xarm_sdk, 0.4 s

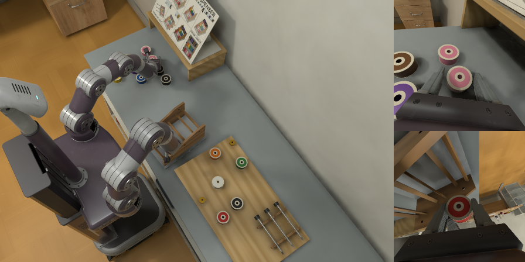R 329 31 134, 3 66 -75, -98 15 9, 55. L 557 489 27, 41 70 -58, 86 -51 0, 69. Base. Camera 86 -603 1548, 26 35 -90, 83 -55 2
right.set_servo_cartesian([329.1, 31.1, 134.1, 172.8, 40.8, -103.6])
right.set_gripper_position(496)
left.set_servo_cartesian([557.1, 489.0, 26.9, 180.0, -54.5, 59.7])
left.set_gripper_position(620)
base.move(0.0, 0.0, 0.0)

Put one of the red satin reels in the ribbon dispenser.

right.set_servo_cartesian([316.5, 48.8, 128.5, 186.7, 34.3, -79.7])
right.set_gripper_position(412)
left.set_servo_cartesian([557.0, 489.2, 26.9, 180.0, -54.6, 59.6])
base.move(0.1, 0.0, 0.0)
